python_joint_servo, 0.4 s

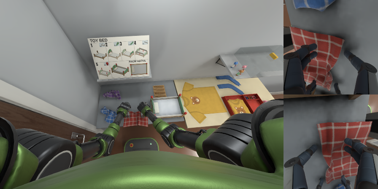R joints -31 7 56 -24 -39 -134, 433 -31 30, -17 0 -98, -98 0 17, 70, tips 0 -44 145, 12 43 146, -12 43 147. L joints -17 2 62 -14 -36 -153, 441 123 29, -17 0 -98, 98 0 -17, 70, tips 0 44 146, 12 -43 147, -12 -43 147. Torso joints 836. Base. Camera 98 -3 1063, 47 -3 -88, -6 -100 0
right.servo_j([-0.535, 0.127, 0.974, -0.420, -0.683, -2.336])
right.gripper.move(0.070)
right.move_thumb(0.000, -0.044, 0.145)
right.move_index(0.012, 0.043, 0.146)
right.move_middle(-0.012, 0.043, 0.147)
left.servo_j([-0.292, 0.038, 1.081, -0.253, -0.628, -2.678])
left.gripper.move(0.070)
left.move_thumb(0.000, 0.044, 0.146)
left.move_index(0.012, -0.043, 0.147)
left.move_middle(-0.012, -0.043, 0.147)
torso.move(0.836)
base.move(0.000, 0.000, 0.000)

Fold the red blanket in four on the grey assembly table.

right.servo_j([-0.536, 0.137, 0.941, -0.433, -0.663, -2.319])
left.servo_j([-0.292, 0.047, 1.052, -0.260, -0.608, -2.669])
